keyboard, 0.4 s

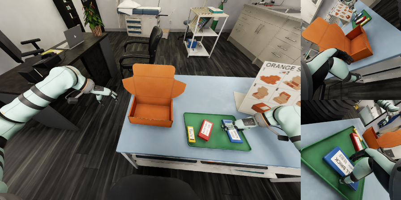R 432 522 230, 1 99 14, -100 0 9, 65, tips 13 2 105, 18 78 106, 4 81 106. L -217 400 325, 0 100 0, -95 0 -32, 42, tips 13 -12 105, 18 -66 105, 4 -67 105. Base. Head 4 40. Camera 541, -1 76 65, 100 1 0

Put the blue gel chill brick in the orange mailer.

R> d1 f4 x24 thumb 1 14 0 index -1 -8 0 middle 0 -5 0
